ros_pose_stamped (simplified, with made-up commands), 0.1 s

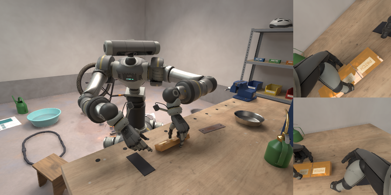R 745 180 42, -38 63 -68, 90 42 -12, 38, tips 13 5 104, 13 73 105, 5 37 63, -8 34 55, -18 33 50. L 683 297 26, -4 -11 -99, -76 -64 10, 36, tips 14 -5 104, 12 -70 106, 5 -37 61, -8 -34 54, -18 -33 49. Camera 1308 238 444, -93 -11 -34, -12 99 2
right_pose: {position: {x: 0.7454, y: 0.1805, z: 0.0415}, orientation: {x: -0.511, y: -0.760, z: -0.167, w: 0.365}}
right_gripper: {position: 0.0377}
right_thumb: {thumb_x: 0.0129, thumb_y: 0.0048, thumb_z: 0.1045}
right_index: {index_x: 0.0131, index_y: 0.0735, index_z: 0.1050}
right_middle: {middle_x: 0.0053, middle_y: 0.0367, middle_z: 0.0627}
right_ring: {ring_x: -0.0085, ring_y: 0.0338, ring_z: 0.0553}
right_little: {little_x: -0.0181, little_y: 0.0332, little_z: 0.0498}
left_pose: {position: {x: 0.6835, y: 0.2973, z: 0.0260}, orientation: {x: 0.905, y: -0.421, z: 0.005, w: 0.056}}
left_gripper: {position: 0.0356}
left_thumb: {thumb_x: 0.0142, thumb_y: -0.0052, thumb_z: 0.1042}
left_index: {index_x: 0.0120, index_y: -0.0701, index_z: 0.1058}
left_middle: {middle_x: 0.0053, middle_y: -0.0366, middle_z: 0.0607}
left_ring: {ring_x: -0.0081, ring_y: -0.0344, ring_z: 0.0538}
left_little: {little_x: -0.0175, little_y: -0.0333, little_z: 0.0490}

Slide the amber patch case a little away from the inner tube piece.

right_pose: {position: {x: 0.7460, y: 0.1804, z: 0.0414}, orientation: {x: -0.511, y: -0.760, z: -0.168, w: 0.366}}
right_gripper: {position: 0.0380}
right_thumb: {thumb_x: 0.0129, thumb_y: 0.0045, thumb_z: 0.1045}
right_index: {index_x: 0.0132, index_y: 0.0736, index_z: 0.1050}
right_middle: {middle_x: 0.0049, middle_y: 0.0361, middle_z: 0.0634}
right_ring: {ring_x: -0.0086, ring_y: 0.0339, ring_z: 0.0551}
right_little: {little_x: -0.0180, little_y: 0.0332, little_z: 0.0498}
left_pose: {position: {x: 0.6831, y: 0.2973, z: 0.0199}, orientation: {x: 0.915, y: -0.401, z: 0.011, w: 0.042}}
left_gripper: {position: 0.0479}
left_thumb: {thumb_x: 0.0124, thumb_y: 0.0046, thumb_z: 0.1042}
left_index: {index_x: 0.0120, index_y: -0.0759, index_z: 0.1057}
left_middle: {middle_x: 0.0053, middle_y: -0.0366, middle_z: 0.0608}
left_ring: {ring_x: -0.0081, ring_y: -0.0344, ring_z: 0.0542}
left_little: {little_x: -0.0173, little_y: -0.0333, little_z: 0.0492}
